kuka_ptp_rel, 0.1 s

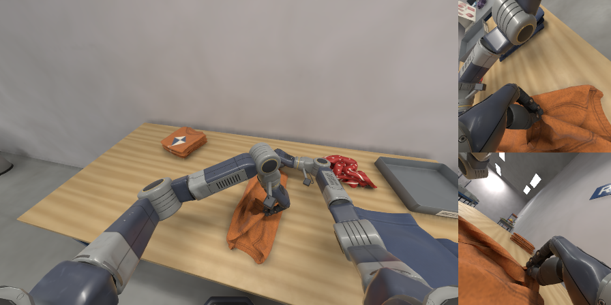R joints 31 54 -39 33 119 -78 -98, 646 -169 865, 28 70 -66, 25 61 75, 0, tips 16 38 125, 24 47 125, 6 46 125, -10 43 56, -22 42 51. L joints -9 69 -65 75 69 -89 -21, 397 -135 881, 4 31 -95, 11 94 31, 0, tips 15 -43 125, 25 -48 125, 6 -50 126, -10 -43 56, -22 -42 51. Torso joints 516. Base. Head 0 40. Camera 119 -2 1386, 76 0 -65, 0 -100 0

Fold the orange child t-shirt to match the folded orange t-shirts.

R: PTP_REL {A1 -0.07, A2 0.07, A3 0.04, A4 -0.18, A5 0.02, A6 -0.04, A7 -0.08}
L: PTP_REL {A1 -0.02, A2 -0.03, A3 0.00, A4 -0.17, A5 -0.03, A6 0.06, A7 -0.15}
L: GRIP(0.1)
